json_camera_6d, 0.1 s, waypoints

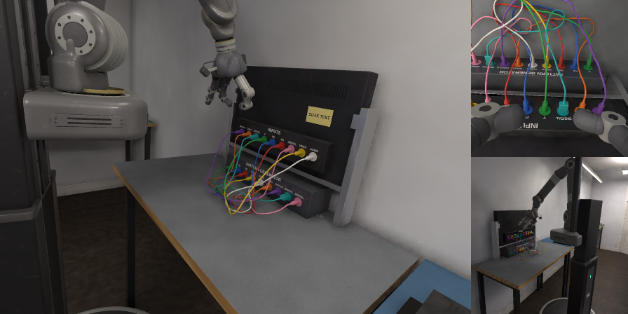R 2 -165 841, 17 85 49, -61 -30 73, 48, tips 0 -37 158, 30 122 159, 0 35 160, -30 124 157. Base. Camera 391, 11 -95 -28
{"arm": {"position": [0.002, -0.165, 0.841], "rotation": [-0.773, 0.423, -0.473, -0.612, -0.303, 0.731], "gripper": 0.048, "thumb": [0.000, -0.037, 0.158], "index": [0.030, 0.122, 0.159], "middle": [0.000, 0.035, 0.160], "ring": [-0.030, 0.124, 0.157]}, "base": [0.000, 0.000, 0.000]}

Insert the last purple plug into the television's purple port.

{"arm": {"position": [0.019, -0.174, 0.786], "rotation": [-0.767, 0.455, -0.453, -0.609, -0.293, 0.737], "gripper": 0.048, "thumb": [0.000, -0.037, 0.159], "index": [0.030, 0.125, 0.157], "middle": [0.000, 0.035, 0.160], "ring": [-0.030, 0.124, 0.157]}, "base": [0.000, 0.000, 0.000]}
